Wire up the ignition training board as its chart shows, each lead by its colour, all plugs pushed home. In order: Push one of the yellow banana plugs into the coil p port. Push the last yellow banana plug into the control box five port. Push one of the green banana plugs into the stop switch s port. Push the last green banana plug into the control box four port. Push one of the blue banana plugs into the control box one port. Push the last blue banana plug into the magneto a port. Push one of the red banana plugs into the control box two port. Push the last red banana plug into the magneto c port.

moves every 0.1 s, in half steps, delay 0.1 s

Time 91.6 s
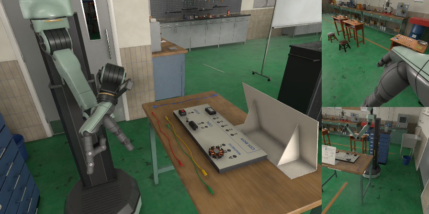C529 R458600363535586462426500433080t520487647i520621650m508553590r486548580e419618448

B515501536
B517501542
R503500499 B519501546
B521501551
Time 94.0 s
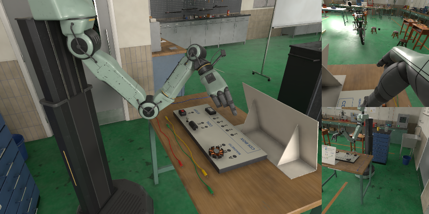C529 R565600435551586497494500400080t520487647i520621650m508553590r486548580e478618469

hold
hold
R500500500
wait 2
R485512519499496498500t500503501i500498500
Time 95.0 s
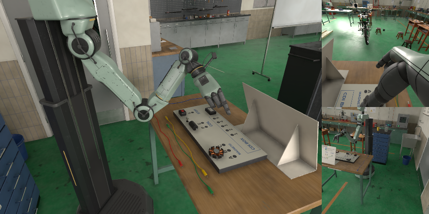C529 R557607446554584501506498400069t520495649i520612650m508553590r486548580e462628474

R431556583495464497500t500511500i500492500
R431556583496462499500t500511500i500490496
R431554583496462501500t500510496i500489490
R433554582497462503500t500510490i501489485
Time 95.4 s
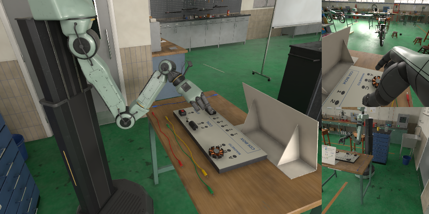C529 R542619465554583513533494406049t520508649i520600648m508553590r486548580e435638475

R433556584497462503500t501510484i502491484
R433556584497462505500i502491490
R433554584498460507500t502506489i502491495
R435554584498458507500t501507494i501491499
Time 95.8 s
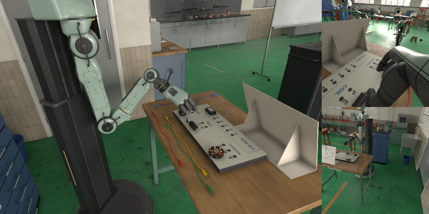C529 R526631484546586524558492419031t521520633i522587631m508553590r486548580e413640470

R435556584498458507500t501510497i500495500
R435556584498458509500t500510499i500497500
R434556586498458509500t500501500i500497499m500500499r500500499
R436556586500458508500i500499500m500500501r500500501
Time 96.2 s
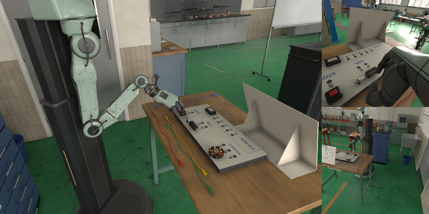C529 R511643503532589534581493442017t522531629i523581630m508553589r486548580e399638461

R439558583500460508500t500499500m500500501r500500501
R449560569498466509500t500503500m500500501r500500501
R461564551498474509500t500505500
R479562529500484508500t501505498i501494498m500500498r500500498
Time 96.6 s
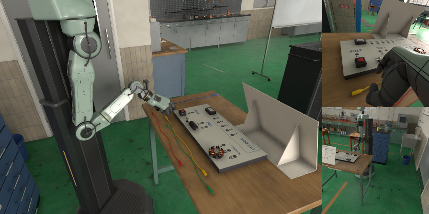C529 R497656520517591538594497466016t522530629i523580630m508552590r486548580e394636454

R493554511t501510496i502489496m500499496r500500496
R499530502501498502500t500499500i500500501m501500500r500500499
R500510500t500498502i499505502m500500502r500500501
hold
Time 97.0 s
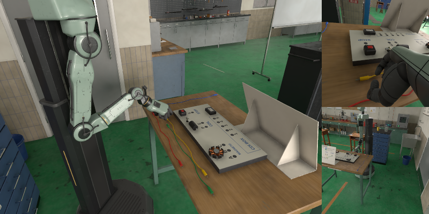C529 R495665523512591539596500470008t522536627i524575629m508552588r486548578e393636453

Rt500499501
R503502503t500501500i500499500
R513510515500496500500t500502499i500497499m500500499
R523520529500494500500i500498500
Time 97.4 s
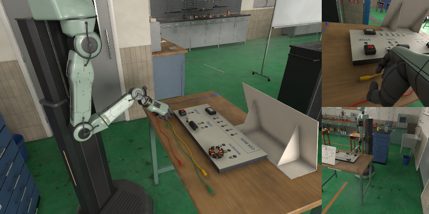C529 R496666523512591539596500471013t522534629i523579631m508552590r486548579e394636454

R523524529500494500500t500501500
R519524523500496500500
R513522515500498500500m500500501
R504518507
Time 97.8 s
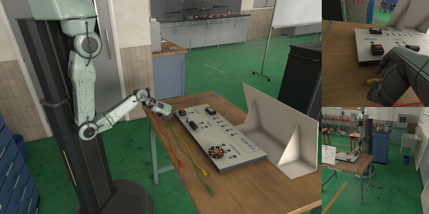C529 R501671529510591539597500475011t522535629i523578631m508552589r486548579e398638458

R501516504
R501514502
R500508500
hold
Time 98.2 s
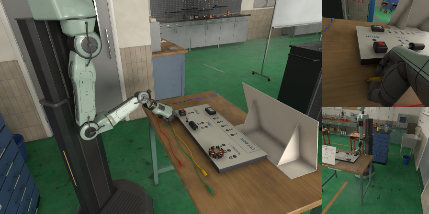C529 R501675530510591539597500475011t522535629i523578631m508552590r486548579e398638458

hold
Rt500503500i501496500
Rt500505500i501495500
Rt500504500i501495500
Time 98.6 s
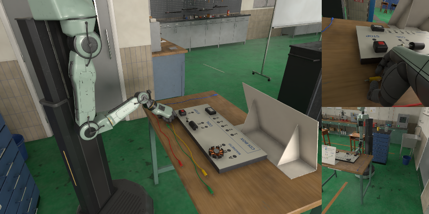C529 R501675530510591539597500475009t522536629i524576631m508552590r486548579e398638458

Rt500503500i500495500
Ri500495500
Ri501495500
Rt500502500i501495500
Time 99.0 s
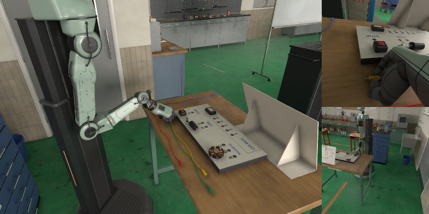C529 R501674530510591539597500475002t523540629i524570631m508552590r486548579e398638458

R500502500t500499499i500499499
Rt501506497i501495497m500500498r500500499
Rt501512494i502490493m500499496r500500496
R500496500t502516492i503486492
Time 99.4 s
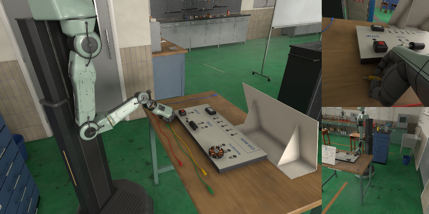C529 R501675530510591539597500475000t523541628i525567630m508552589r486548579e398638458

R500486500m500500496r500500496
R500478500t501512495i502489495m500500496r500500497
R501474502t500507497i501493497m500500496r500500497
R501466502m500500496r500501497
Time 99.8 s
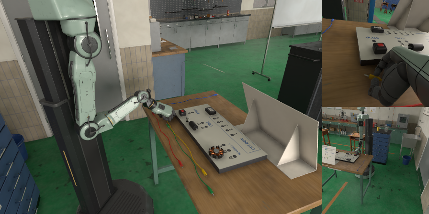C529 R501671530510591539597500475000t523543628i526566630m508552584r486548574e399638458

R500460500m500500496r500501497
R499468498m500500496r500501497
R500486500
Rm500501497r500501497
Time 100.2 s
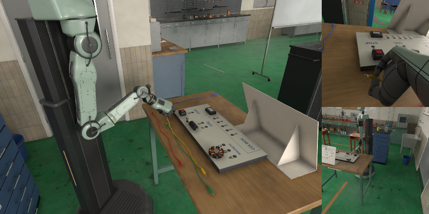C529 R501664530510591540597500475000t523543628i526566630m508552579r486550570e400638459

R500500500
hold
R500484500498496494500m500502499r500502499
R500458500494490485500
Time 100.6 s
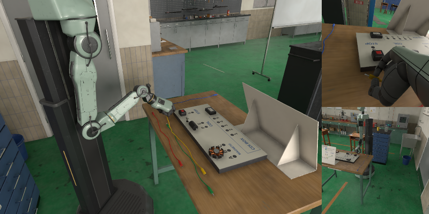C529 R501664530511591539597499475000t523543628i526567631m508553576r486550568e400638459

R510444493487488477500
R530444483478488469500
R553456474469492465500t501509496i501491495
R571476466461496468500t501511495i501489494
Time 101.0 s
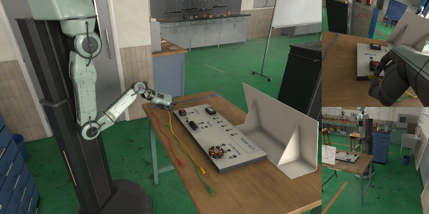C529 R506652527526592529596477486000t523543628i526567631m508554576r486552567e401638459

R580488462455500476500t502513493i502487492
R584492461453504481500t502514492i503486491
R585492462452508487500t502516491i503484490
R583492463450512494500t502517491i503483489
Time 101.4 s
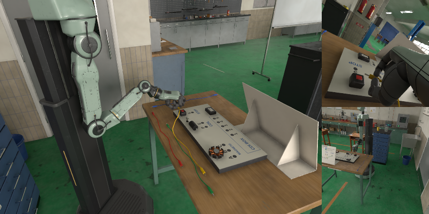C529 R525649517542591497591458497000t523543628i525566631m508554576r486552567e411640468

R582494466451516502500
R580496468452520508500
R574494470456524513500
R569494471460526520500
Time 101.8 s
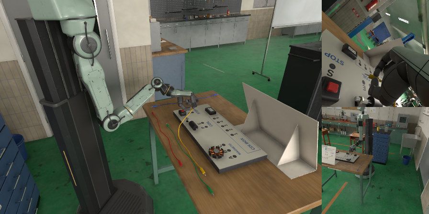C529 R543648507536584459592461500000t523543628i526566631m508554576r486552567e430638482

R564496475461526524500
R558500477464526527500
R547506476467524530500
R534512475468520532500
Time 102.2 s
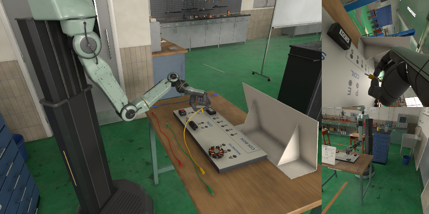C529 R555647500509572432597478490000t523543628i526566631m508554576r486552567e452630495

R523520472470518532500
R512530469475516528500
R502536466482510522500
R496538466
